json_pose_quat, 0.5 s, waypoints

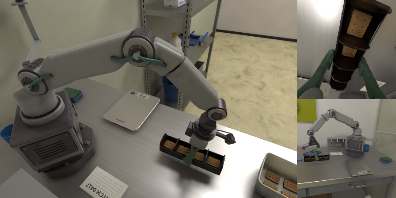R 405 -259 69, -11 15 -98, -79 -61 0, 57. Camera 146 -522 594, 30 71 -64, 91 -42 -4
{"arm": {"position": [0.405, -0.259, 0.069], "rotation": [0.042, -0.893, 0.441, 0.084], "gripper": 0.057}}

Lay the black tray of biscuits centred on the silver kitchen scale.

{"arm": {"position": [0.353, -0.080, 0.081], "rotation": [0.041, -0.890, 0.447, 0.083], "gripper": 0.055}}
